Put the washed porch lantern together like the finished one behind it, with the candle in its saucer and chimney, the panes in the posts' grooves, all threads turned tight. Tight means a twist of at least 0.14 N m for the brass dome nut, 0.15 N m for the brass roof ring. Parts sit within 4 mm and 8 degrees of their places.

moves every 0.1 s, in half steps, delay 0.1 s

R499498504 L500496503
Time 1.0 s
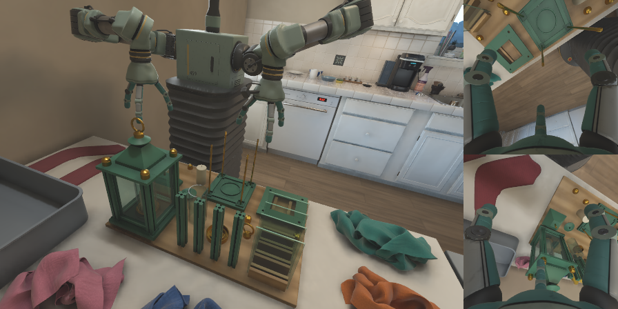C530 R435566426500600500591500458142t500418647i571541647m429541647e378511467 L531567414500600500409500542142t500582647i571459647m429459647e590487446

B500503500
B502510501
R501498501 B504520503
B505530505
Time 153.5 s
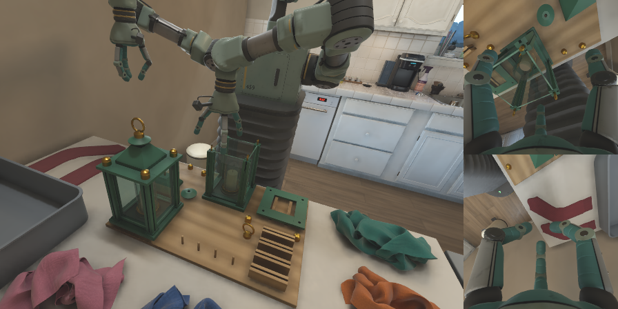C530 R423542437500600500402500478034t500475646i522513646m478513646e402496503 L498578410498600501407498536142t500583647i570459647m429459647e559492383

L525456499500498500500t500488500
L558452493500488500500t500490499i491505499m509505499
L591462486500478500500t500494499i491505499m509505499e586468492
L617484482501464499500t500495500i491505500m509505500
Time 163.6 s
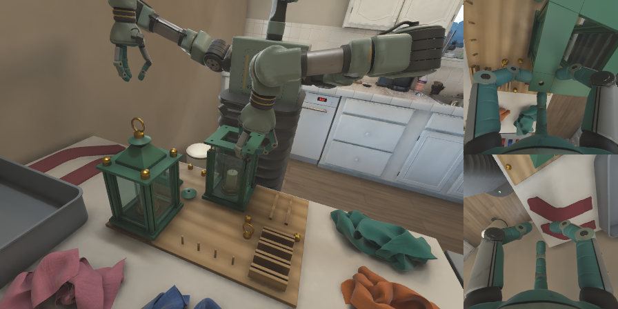C530 R423542437500600500402500478034t500475646i522513646m478513646e402496503 L519576387493598516459483589040t500534635i523489633m478489633e592504374

L503500500503500503500
L503506500
L503510500
L504514501
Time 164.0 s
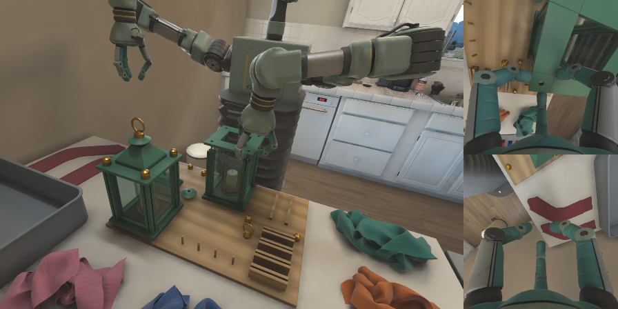C530 R423542437500600500402500478034t500475646i522513646m478513646e402496503 L519577387492598517459482589040t500534635i523489633m478489633e592504374

L504514501
L503516503
L501516501
L503514503
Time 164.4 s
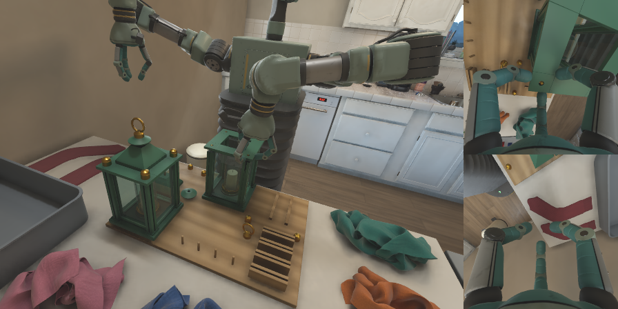C530 R423542437500600500402500478034t500475646i522513646m478513646e402496503 L519581387492598517459482589040t500534635i523489633m478489633e592507373

L503508503
hold
hold
L503498503500500500500t500482489i491508495m508510494
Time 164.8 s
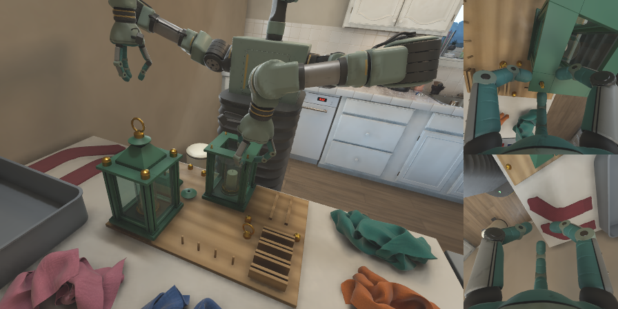C530 R423542437500600500402500478034t500475646i522513646m478513646e402496503 L519583387492598517459482589040t500534635i523490633m478489633e592508373

Lt500493497i497503499m503504499
L503498500t500501501i501500500m499500500
Lt500503503i502499500m498499500
Lt500503504i504498500m497498500
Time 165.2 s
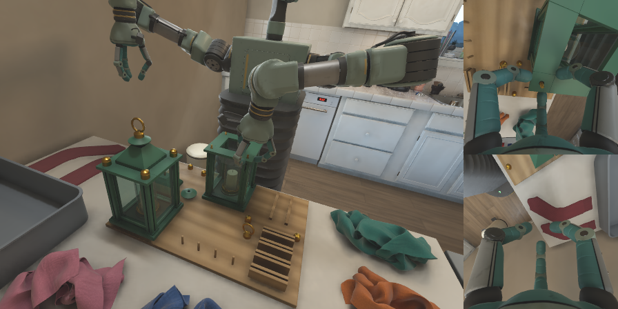C530 R423542437500600500402500478034t500475646i522513646m478513646e402496503 L519583387493598516459482589041t500535636i523490633m477489633e591508373

Lt500506506i504497500m496497500
Li507494505m492494505
Lt500502502m494495504
L503498503t500497498m496496503
